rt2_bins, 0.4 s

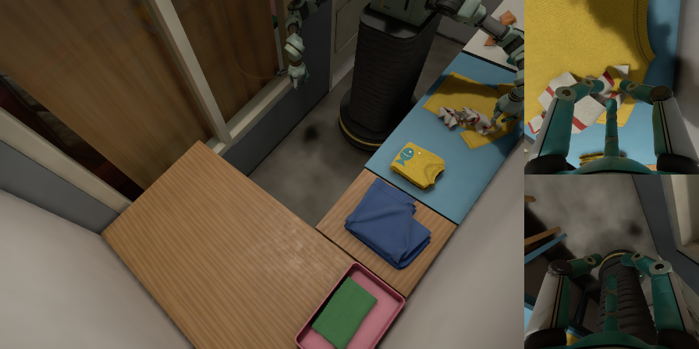R 592 -216 906, 0 0 -100, -87 -49 0, 33, tips 0 -24 147, 21 12 147, -21 12 147. L 199 648 842, 0 0 -100, -23 97 -1, 27, tips 0 22 147, 18 -11 146, -19 -11 147. Base. Camera 1463 595 2204, -24 -41 -88, -66 73 -16

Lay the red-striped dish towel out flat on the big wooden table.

0 128 128 128 128 128 128 197 128 128 128 128 128 128 128 128 128 129 133 128 128 128 120 200 128 128 128 128 128 128 128 128 128 128 128 128
